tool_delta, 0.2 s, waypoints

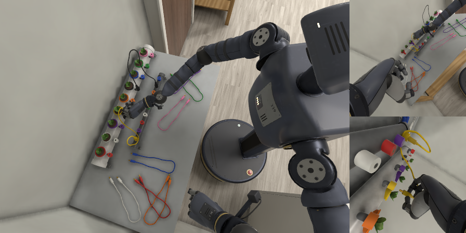R -338 959 383, -94 17 30, -30 0 -95, 0, tips 18 36 105, 19 57 107, 7 45 63, -10 43 56, -22 42 51. L 54 704 -54, 0 100 0, 83 0 -56, 11, tips 17 -29 106, 17 -66 108, 6 -43 74, -10 -40 66, -22 -39 60. Base. Camera 1106, -5 94 33, 100 5 0

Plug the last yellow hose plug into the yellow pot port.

R501500504500500500499t503515492i504483488m500500500r500499500l501500500 L500500500500500500501t500500500i500500500m500500500r500500500l500500500 B500500500
